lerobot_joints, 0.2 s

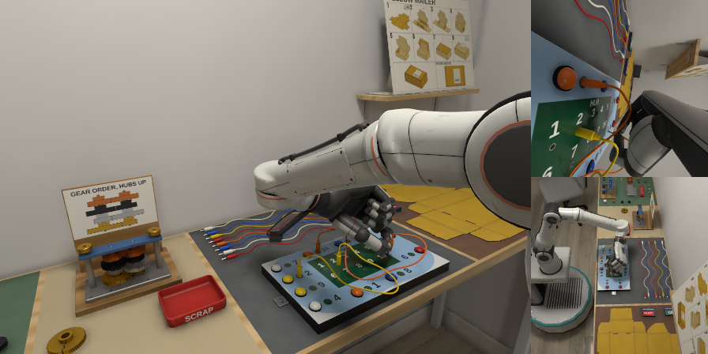R joints -3 15 99 -98 113 14, 493 -203 61, -68 -49 -54, 58 -82 2, 0, tips 25 54 155, 26 78 157, 9 62 94, -14 59 84, -31 58 76. Torso joints 296. Base. Camera 91 312 419, 84 -45 -31, -48 -88 -3
{"j1.pos": -2.7, "j2.pos": 15.3, "j3.pos": 99.3, "j4.pos": -97.8, "j5.pos": 112.6, "j6.pos": 13.9, "grip.pos": 0, "thumb_x.pos": 25.0, "thumb_y.pos": 53.7, "thumb_z.pos": 154.6, "index_x.pos": 26.1, "index_y.pos": 78.1, "index_z.pos": 156.5, "middle_x.pos": 9.4, "middle_y.pos": 62.3, "middle_z.pos": 94.1, "ring_x.pos": -14.4, "ring_y.pos": 59.3, "ring_z.pos": 83.8, "little_x.pos": -30.9, "little_y.pos": 57.7, "little_z.pos": 76.1, "t1.pos": 295.9, "forward.pos": 0.0, "left.pos": 0.0, "turn_left.pos": 0.0}

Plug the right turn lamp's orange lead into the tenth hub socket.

{"j1.pos": -1.9, "j2.pos": 15.8, "j3.pos": 98.1, "j4.pos": -95.7, "j5.pos": 112.2, "j6.pos": 10.9, "grip.pos": 0, "thumb_x.pos": 25.6, "thumb_y.pos": 56.5, "thumb_z.pos": 153.4, "index_x.pos": 26.4, "index_y.pos": 75.8, "index_z.pos": 155.5, "middle_x.pos": 9.4, "middle_y.pos": 62.4, "middle_z.pos": 94.4, "ring_x.pos": -14.5, "ring_y.pos": 59.2, "ring_z.pos": 83.8, "little_x.pos": -30.5, "little_y.pos": 58.4, "little_z.pos": 75.4, "t1.pos": 295.9, "forward.pos": -0.2, "left.pos": -0.1, "turn_left.pos": 0.0}
